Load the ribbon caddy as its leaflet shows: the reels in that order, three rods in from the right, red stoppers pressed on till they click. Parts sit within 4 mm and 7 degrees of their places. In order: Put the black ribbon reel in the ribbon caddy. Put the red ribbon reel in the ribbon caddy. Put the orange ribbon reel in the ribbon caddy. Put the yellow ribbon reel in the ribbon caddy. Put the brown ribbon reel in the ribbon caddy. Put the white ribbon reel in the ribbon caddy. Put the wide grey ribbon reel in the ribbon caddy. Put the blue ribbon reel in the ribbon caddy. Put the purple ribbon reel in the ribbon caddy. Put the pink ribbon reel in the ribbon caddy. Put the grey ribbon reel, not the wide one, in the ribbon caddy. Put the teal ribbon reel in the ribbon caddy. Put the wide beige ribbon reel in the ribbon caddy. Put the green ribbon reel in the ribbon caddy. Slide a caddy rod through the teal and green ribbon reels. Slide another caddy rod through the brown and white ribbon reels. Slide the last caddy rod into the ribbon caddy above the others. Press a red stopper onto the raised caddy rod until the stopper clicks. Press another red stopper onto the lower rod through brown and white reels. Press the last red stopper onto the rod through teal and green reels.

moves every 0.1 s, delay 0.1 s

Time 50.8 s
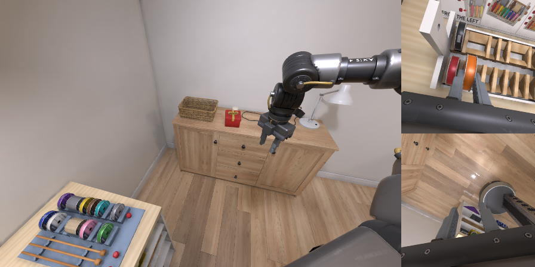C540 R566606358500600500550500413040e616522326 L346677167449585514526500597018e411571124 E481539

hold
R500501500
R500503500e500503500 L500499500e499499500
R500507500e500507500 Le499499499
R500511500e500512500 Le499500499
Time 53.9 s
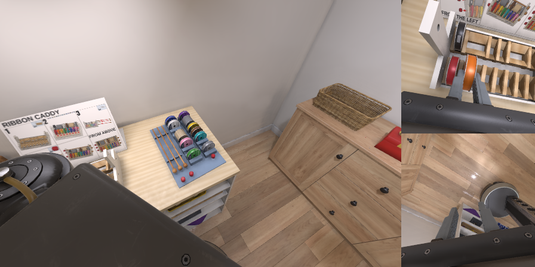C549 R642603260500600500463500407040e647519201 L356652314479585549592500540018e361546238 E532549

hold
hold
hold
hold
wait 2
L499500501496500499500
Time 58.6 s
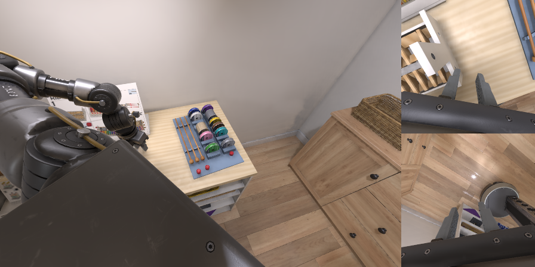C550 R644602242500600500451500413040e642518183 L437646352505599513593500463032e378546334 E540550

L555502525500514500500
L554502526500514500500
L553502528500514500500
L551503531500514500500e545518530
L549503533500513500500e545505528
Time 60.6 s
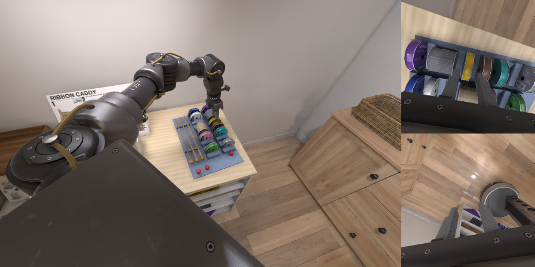C550 R644603242500600500451500413040e642518183 L523651411513599505534500406032e469565371 E540550

hold
hold
hold
hold
L500501500
hold
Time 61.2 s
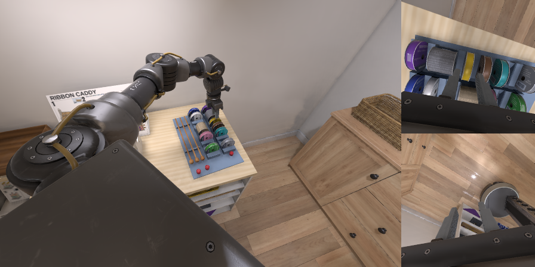C550 R644603242500600500451500413040e642518183 L523651411513599505535500406032e469565371 E540550

hold
hold
L500508500
L500517500500501499500
L499523500
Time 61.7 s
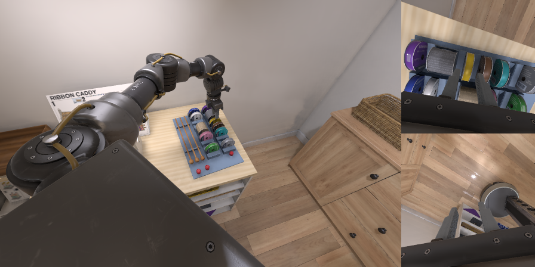C550 R644603242500600500451500413040e642518183 L523652411513599505535500406032e470565371 E540550

L499523501
L500518500
L501512499
hold
L500501500
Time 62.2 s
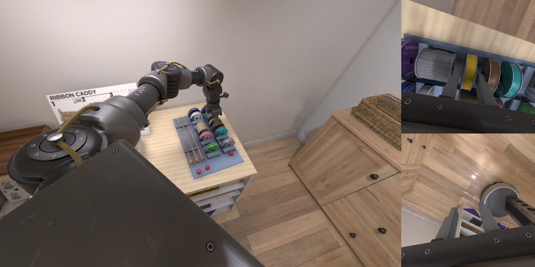C550 R644602242500600500451500413040e642518183 L523662411514599505534500406032e472571369 E540550

L499500500
L499500500500499500478
hold
L500500500
hold
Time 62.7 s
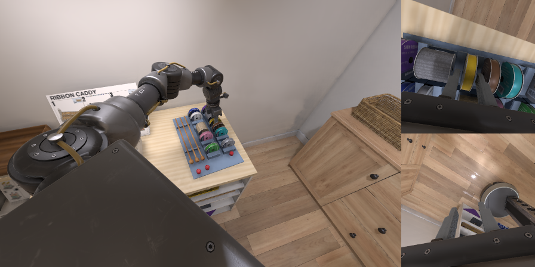C550 R644602242500600500451500413040e642518183 L523662411514599505535500406032e472571369 E540550

hold
hold
hold
hold
L500494500
L500483500
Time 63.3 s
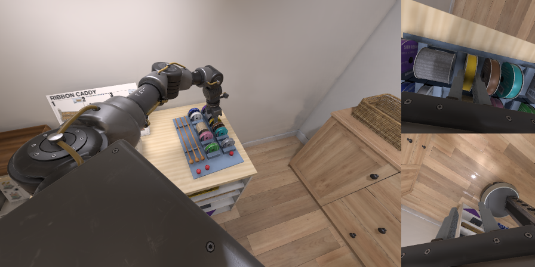C550 R644602242500600500451500413040e642518183 L523662411514599505535500406018e472571369 E540550

L500472500499499500500
L499465500499497500500
L492459500499493501500
L481454500498487501500e477468506
L467458499497484502500e469464505
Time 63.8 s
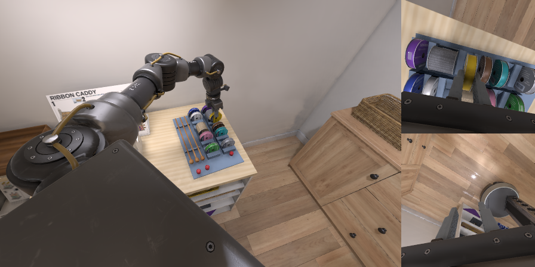C550 R644603242500600500451500413040e642518183 L522648411513599505539500408018e467564371 E540550

L454468499496483502500e461465504
L445479499497484501500e454472500
Re501500500 L441488499497486501500e450482497
L440495499497488501500
L439501499497488502500
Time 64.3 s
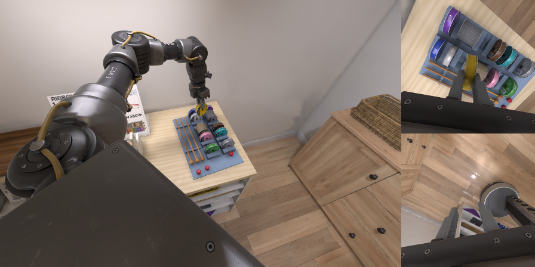C550 R644603242500600500451500413040e642520183 L496634411510599503564496423018e442549372 E540550

L441500500498488501500e454495491
L440502499498488501500e458494489
L440502499498488501500
L440503498498488502500
L441502496498487501500
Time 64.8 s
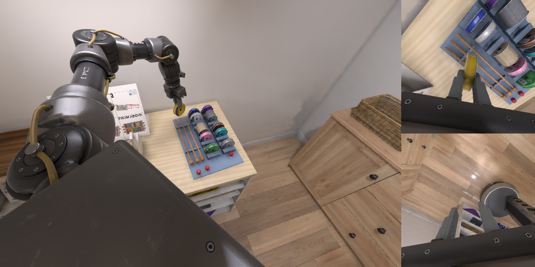C550 R644604242500600500451500413040e642519183 L466635411507600501579495439018e420549366 E540550

L441502493498487501500
L441502488498486501500
L443502482498486502500
L445502476497486502500
L448502471497487502500
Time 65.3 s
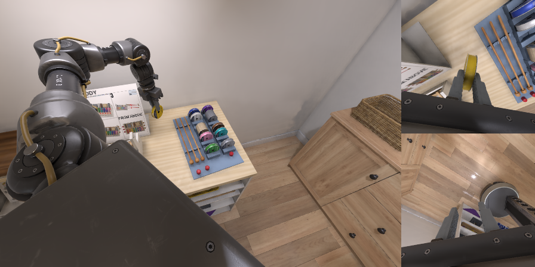C550 R644603242500600500451500413040e642519183 L439636406506600500590495457018e404551358 E540550

L451502466498487501500
L454502462498487501500e460513463
L459502460498487501500e463512462
L464502460497488501500e468506464
L468501460497489501500e472497465
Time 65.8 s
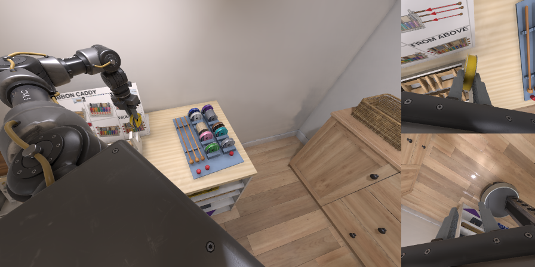C550 R644602242500600500451500413040e642519183 L413637387504600497598496482018e380555337 E540550

L467502457497489501500e473491461
L465502455498488501500e473485457
L464502453498488501500e477478457
L463501452498488501500e482471459
L464501453498488501500e485468459
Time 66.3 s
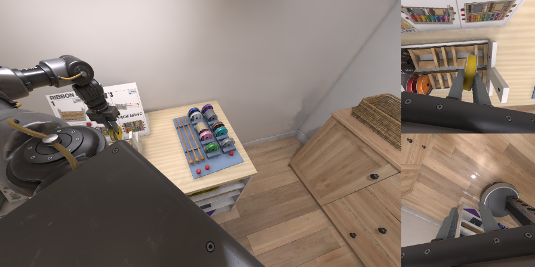C550 R644602242500600500451500413040e642519183 L396638364503600494600497502018e368546316 E540550

L464501453498487501500e487474458
L466501455498488501500e489483459
L468501458498489501500e491488461
L475502466498491500500e493494467
L483501477499494500500
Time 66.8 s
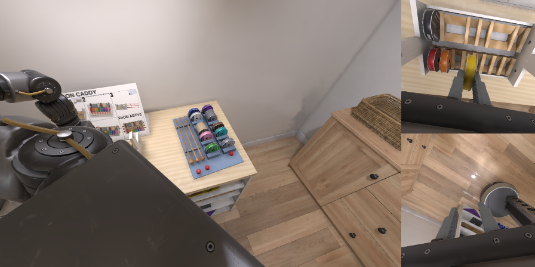C550 R644603242500600500451500413040e642519183 L378638342503600491597500523018e363538296 E540550

L492501489
hold
L500500500
hold
hold
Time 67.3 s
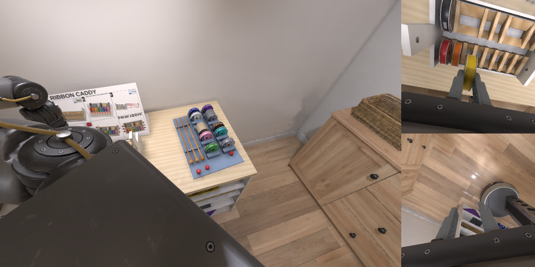C550 R644602242500600500451500413040e642519183 L375639337503599490596500526018e362537293 E540550

hold
L500509500500499500500
L500519501
L500528501
L499531500
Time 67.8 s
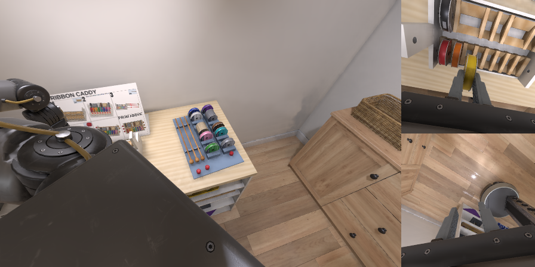C550 R644602242500600500451500413040e642519183 L375644338503599490596499527018e362540296 E540550

L500530500
L500525500
L500521500500500501500e501512509
L500518499e501512507
L501514500
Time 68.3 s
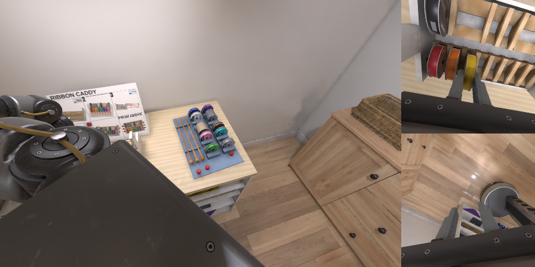C550 R644602242500600500451500413040e642519183 L375656338503599490596500527018e363546300 E540550

L500510500
hold
hold
hold
hold
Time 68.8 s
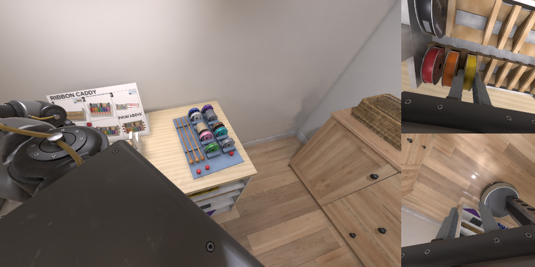C550 R644603242500600500451500413040e642519183 L375661338502599490596500527018e363548302 E540550

L500500500500500500514
L500500500500500500505
hold
hold
hold
hold
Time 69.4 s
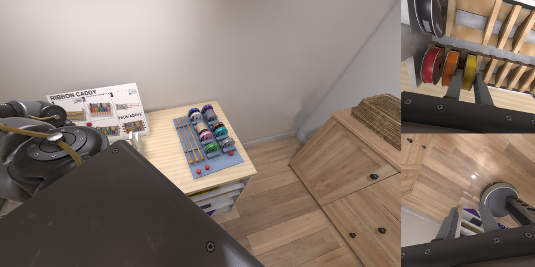C550 R644603242500600500451500413040e642519183 L375661338502599490596500527023e363548302 E540550

L500498500
L500489500
L500479500
L503473500501504499500
L509472501501509499509e499488490
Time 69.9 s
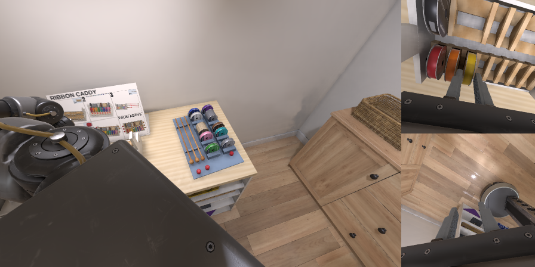C550 R644603242500600500451500413040e642519183 L375655338502600490596500527023e363546300 E540550

L524475504502514499500
L539480507502517499500
L551487509502516498500
L556493509502514498500
L557498509502512499500
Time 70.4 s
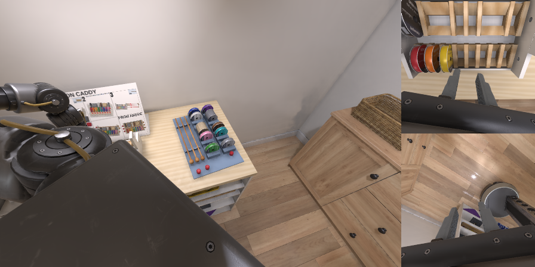C550 R644602242500600500451500413040e642519183 L392645341503600493600498502032e363541301 E540550

L557501509502511499500e512515538
L557502509501512499500
L557502510502513498500
L558503510502514498500
L558503510502514498500
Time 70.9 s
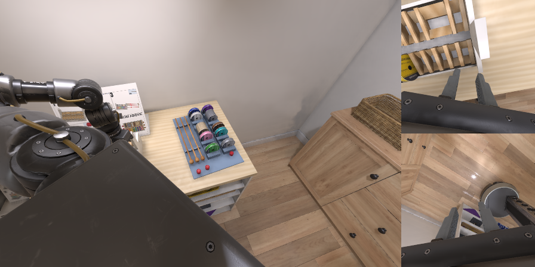C550 R644602242500600500451500413040e642519183 L424646346504600497598496478032e373549325 E540550

L557502512502514499500
L556502513502514499500
L555503516502514499500
L555503518502514498500
L554503521503514498500
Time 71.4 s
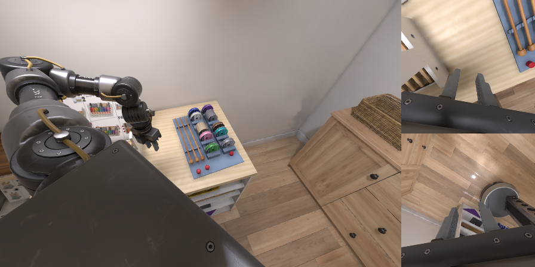C550 R644602242500600500451500413040e642519183 L452647353505600499589495455032e392558349 E540550

L553502523503514499500e547509535
L552502526503514499500
L550502528502514499500
L549503530502514499500
L548502531502513498500
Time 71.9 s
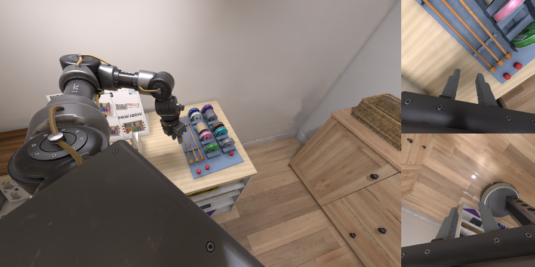C550 R644603242500600500451500413040e642519183 L478648366507600501575496434032e416562364 E540550

L547502533503513498500
L547502534503514498500
L547503535503514499500
L547503535503514499500e547500510
L547502535503514499500
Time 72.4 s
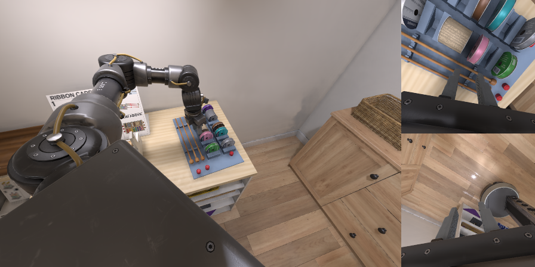C550 R644602242500600500451500413040e642519183 L502650383510599503557497418032e439565371 E540550

L547502534503514498500
L544502532503513498500
L541502531503512499500
L532501525503509499500
L522501517502506499500
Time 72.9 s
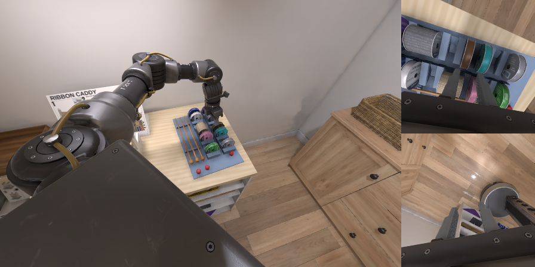C550 R644603242500600500451500413040e642519183 L524651399512599504538499407032e463565372 E540550

L511500509501503499500
hold
L499500501
L499500501501500500500
hold
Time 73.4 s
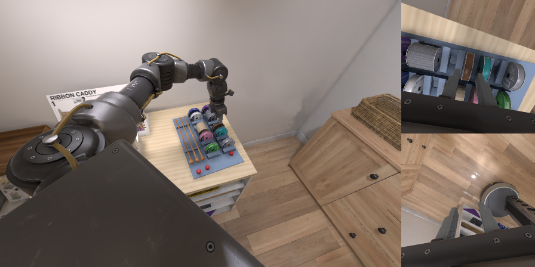C550 R644602242500600500451500413040e642519183 L527651401513599505535500406032e466565372 E540550

L500500500
L500505500
L500513500
L500520500500501500500
L500524500
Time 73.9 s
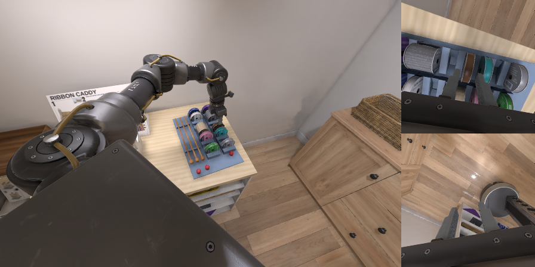C550 R644603242500600500451500413040e642519183 L527656402513599505535500406032e467567371 E540550

L500521500
L500515500
L499508500
L499504500
hold
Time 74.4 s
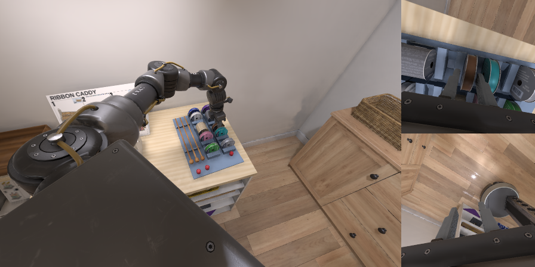C550 R644603242500600500451500413040e642519183 L527662401513599505534500406032e468571370 E540550

L500500500
L500499500500500500478
hold
hold
hold
L500500500
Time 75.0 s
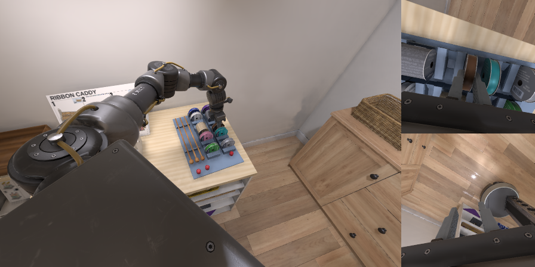C550 R644603242500600500451500413040e642519183 L527662402513599505534500406018e468571370 E540550

hold
L500494499
L500484499
L500473500500499500500
L499466500500496500500
L494461500499492500500
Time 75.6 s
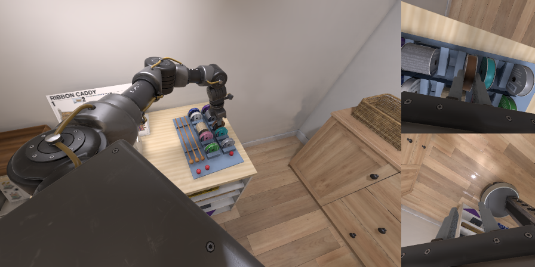C550 R644603242500600500451500413040e642519183 L527655401513599505535500406018e467568371 E540550

L486457501499486500500e481475504
L473460501500482501500e471471503
Re500500500 L459467501500481501500e461470503
Re500501499 L449478500499482500500e453477500
L444486500499483500500e449483497
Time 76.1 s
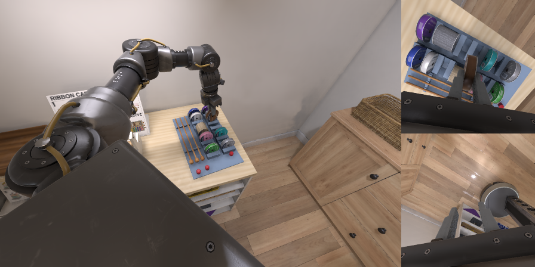C550 R644603242500600500451500413040e642519183 L514637402511599509559501419018e455555373 E540550

L442493500500485500500e450488493
L441499501500486500500e449493491
L441502500499486500500e450499488
L441502499499486500500
L441503498500486501500
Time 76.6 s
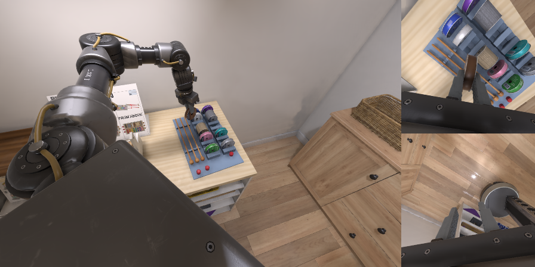C550 R644603242500600500451500413040e642519183 L485635402509599511578500437018e429550369 E540550

L442501496500485501500
L441503493500485500500
L442503490500485500500
L443502487500485500500
L443502484500485500500
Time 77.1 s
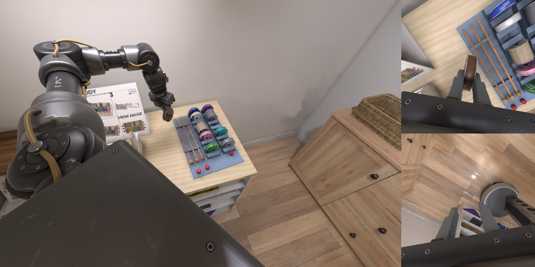C550 R644602242500600500451500413040e642519183 L453635398506599513592500462018e401552356 E540550

L444503481500485500500
L445503479500485501500
L447502476500485500500
L448502474499485500500
L449503471499485500500
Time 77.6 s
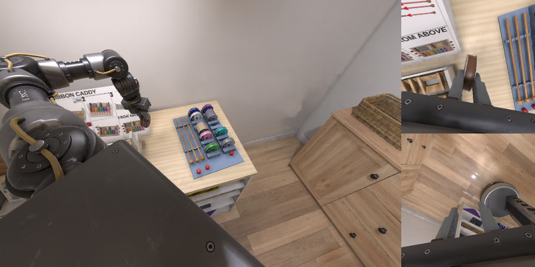C550 R644602242500600500451500413040e642519183 L427636388502599514599500485018e384554342 E540550

L449503470500485500500e470495459
Re500498500 L449502470500486500500e473486457
L449502470500486501500
L451502471500486501500
L453502472500486500500
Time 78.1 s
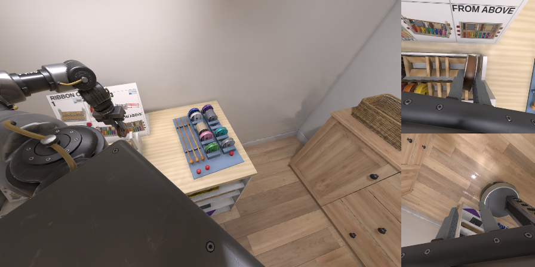C550 R644603242500600500451500413040e642519183 L399638372498599514599500513018e368551316 E540550

L459502476500488500500
L469501482500491500500e491498473
L481501489500495500500e495500483
Le498502493
hold
